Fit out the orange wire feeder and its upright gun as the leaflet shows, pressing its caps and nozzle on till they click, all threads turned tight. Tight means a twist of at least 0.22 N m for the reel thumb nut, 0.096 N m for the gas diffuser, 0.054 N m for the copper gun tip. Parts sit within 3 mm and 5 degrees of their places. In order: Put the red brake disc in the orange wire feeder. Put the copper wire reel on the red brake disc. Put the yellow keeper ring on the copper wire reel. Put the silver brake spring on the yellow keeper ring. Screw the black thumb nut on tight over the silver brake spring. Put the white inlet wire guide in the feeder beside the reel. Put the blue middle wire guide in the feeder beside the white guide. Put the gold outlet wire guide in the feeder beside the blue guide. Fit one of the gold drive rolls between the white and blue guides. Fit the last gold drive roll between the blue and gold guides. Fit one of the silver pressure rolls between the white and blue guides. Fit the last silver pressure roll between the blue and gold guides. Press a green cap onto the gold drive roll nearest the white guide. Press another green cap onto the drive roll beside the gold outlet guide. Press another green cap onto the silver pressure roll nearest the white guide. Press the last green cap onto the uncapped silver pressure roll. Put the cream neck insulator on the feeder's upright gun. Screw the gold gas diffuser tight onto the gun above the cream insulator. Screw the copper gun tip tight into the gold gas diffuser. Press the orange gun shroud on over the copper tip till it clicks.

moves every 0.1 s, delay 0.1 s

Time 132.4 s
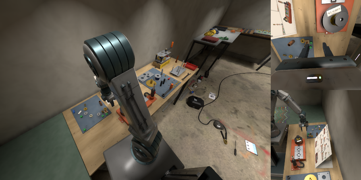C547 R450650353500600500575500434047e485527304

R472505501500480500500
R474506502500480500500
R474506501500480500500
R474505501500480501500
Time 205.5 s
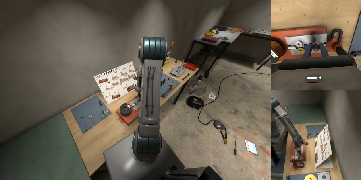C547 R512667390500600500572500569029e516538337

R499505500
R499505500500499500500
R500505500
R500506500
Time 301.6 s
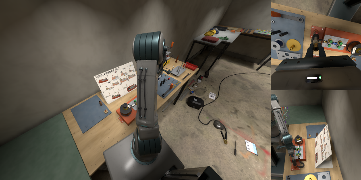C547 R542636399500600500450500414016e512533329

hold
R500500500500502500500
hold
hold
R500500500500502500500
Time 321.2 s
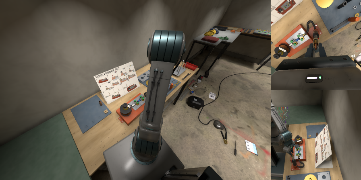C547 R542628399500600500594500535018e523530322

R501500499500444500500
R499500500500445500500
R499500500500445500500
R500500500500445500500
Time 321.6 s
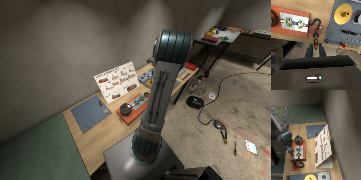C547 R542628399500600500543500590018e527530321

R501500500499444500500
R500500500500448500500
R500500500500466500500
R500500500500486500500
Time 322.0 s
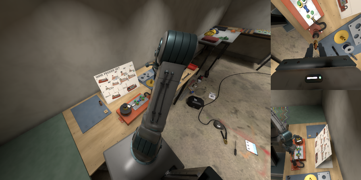C547 R542628399500600500471500596018e530530321

hold
R499500500500500500489
hold
R500499500
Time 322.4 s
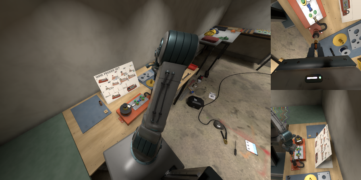C547 R542628399500600500466500594008e531530321

hold
R500499500500500500497
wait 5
R500498500
hold
hold
R500498500500508500500
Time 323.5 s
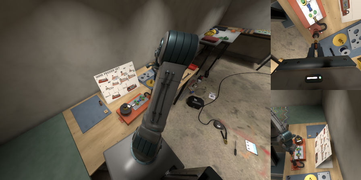C547 R542628399500600500466500594008e531530320

R500497500500518500500
R500497500500534500500
R500497500500546500500
R500497500500553500500
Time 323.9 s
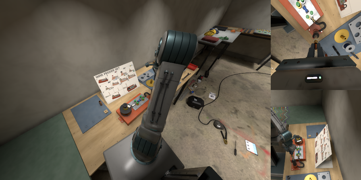C547 R542628399500600500489500599008e530530321

R500497500500555500500
R500497500500556500500
R500497500500556500500
R500497500500555500500
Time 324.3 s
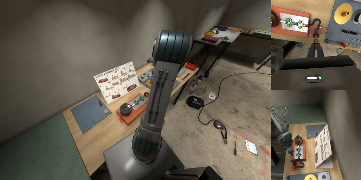C547 R542628399500600500560500580008e526530321

R500497500500555500500
R500497500500555500500
R500497500500555500500
R500497500500555500500
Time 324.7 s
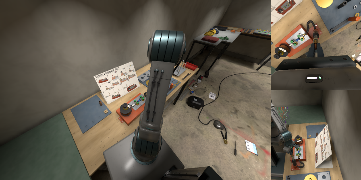C547 R542628399500600500599500516008e523530322

R500497500500556499500
R499497500500556499500
R499497500500555500500e495499500
R500497500501555500500
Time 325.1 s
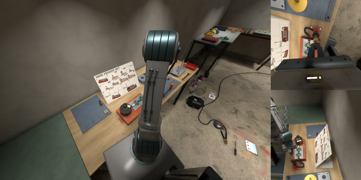C547 R542628399500600499582499442008e519530323

R500497500501555500500
R500497500500555500500
R500497500500555500500
R499497500500556500500
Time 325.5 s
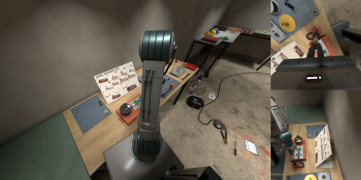C547 R542628399500600500519500402008e517530324

R499497500500556499500
R499497500500555499500
R499497500500555500500
R499497500501555500500
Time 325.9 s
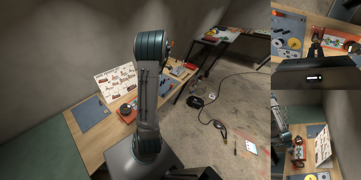C547 R542628399500600499445500417008e512531325

R500497500500555500500
R500497500500555500500
R499497500500552500500
R499497500500534499500
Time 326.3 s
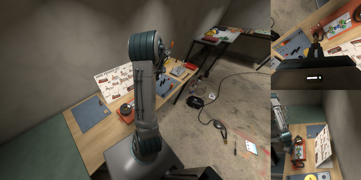C547 R542628399500600499402500478008e508532327

R499497500500514500500
hold
hold
R500500500500500500500
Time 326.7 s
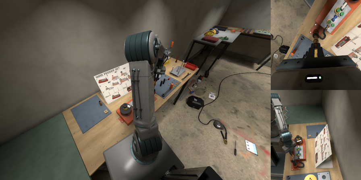C547 R542628399500600499400500509008e505533328

hold
hold
hold
R500500500500500500500
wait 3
R500500500500500500510
hold
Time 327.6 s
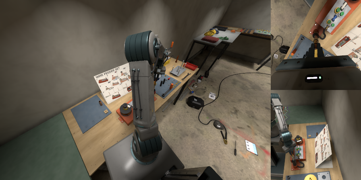C547 R542628399500600499400500509008e506533328

hold
hold
hold
R500499500500494500500
R500497500501486500500
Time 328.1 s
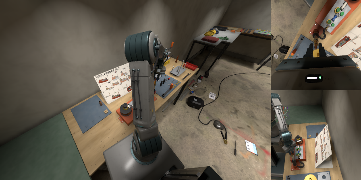C547 R542628399500600499400500509018e506533328

R500497500501473500500
R500498499500459500500
R500500500499448500500
R500500500500445500500
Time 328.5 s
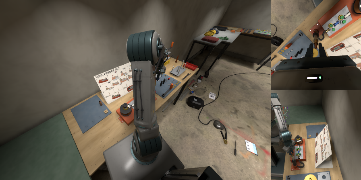C547 R542627399500600500403500475018e508532327

R500500500500445500500
R500499499500445500500
R500500500500444500500
R500500500500444500500
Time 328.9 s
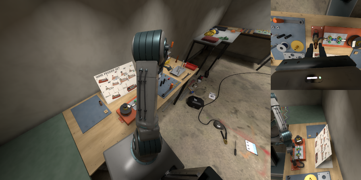C547 R542627399500600500448500415018e512531325

R500500500500445500500
R500500500500445500500
R500500500499445501500
R500500500499445500500
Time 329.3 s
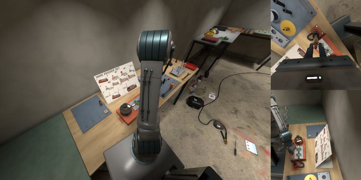C547 R542628399500600500522500403018e516530324

R500500500500445500500
R500500500500444500500
R500499500500444500500
R500500500500445500500
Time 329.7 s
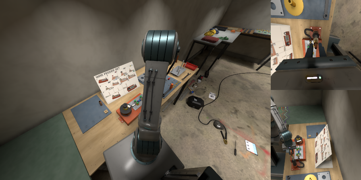C547 R542628399500600500584500446018e519530323

R500500500500445500500
R500500499499445500500
R500500500499444500500
R500500500500444500500
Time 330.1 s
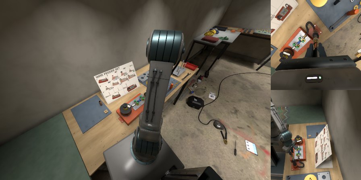C547 R542627399500600500598500519018e523530322

R500500500500445500500
R500500500500445500500
R500500500500445500500
R500500500500445501500e512501497
